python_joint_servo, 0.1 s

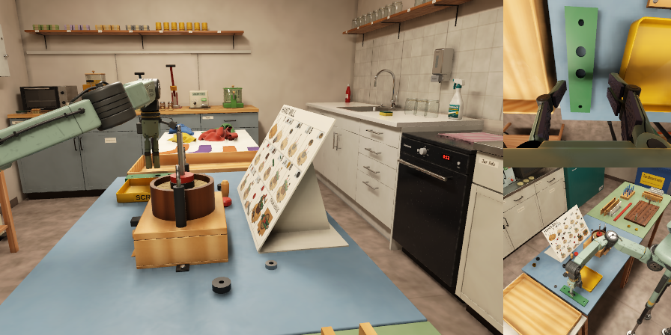R joints -22 109 -92 76 -70 93 88, 501 520 68, -1 -1 -100, 20 -98 1, 70. Torso joints 597. Base. Camera 882 -630 337, -4 97 -25, 100 3 -1
arm.servo_j([-0.391, 1.910, -1.599, 1.334, -1.225, 1.630, 1.529])
arm.gripper.move(0.070)
torso.move(0.597)
base.move(0.000, 0.000, 0.000)

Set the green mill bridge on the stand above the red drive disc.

arm.servo_j([-0.417, 1.883, -1.628, 1.307, -1.256, 1.592, 1.551])
